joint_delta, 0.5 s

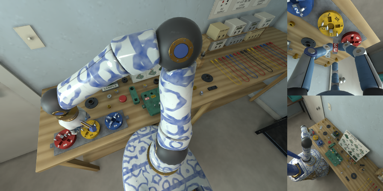R joints 24 22 91 123 -40 48 -13, 307 315 158, 22 17 -96, -22 97 13, 39, tips 0 -13 148, 11 7 147, -49 28 147. Torso joints 521. Base. Head -22 55. Camera 7 125 674, 53 -21 -82, -37 -93 0

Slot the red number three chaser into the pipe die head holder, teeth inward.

R143630232398346477610486t500506497i492490495m500500499 T501 B500500500
